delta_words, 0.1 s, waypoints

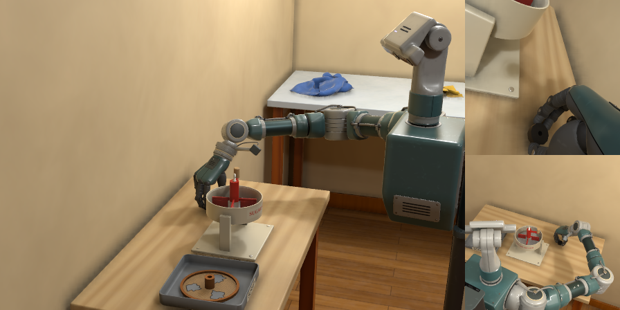R -55 808 1756, -1 100 0, -70 -1 -72, 24, tips 15 26 124, 24 65 125, 6 65 124, -10 40 65, -21 39 59. Base. Camera 826, 0 35 94, 100 0 0

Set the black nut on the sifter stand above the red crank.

R right 1 up 33 near 2 tipaway 0 close 15t501513496i499493498m499495498r500500497l501501498 B500499500
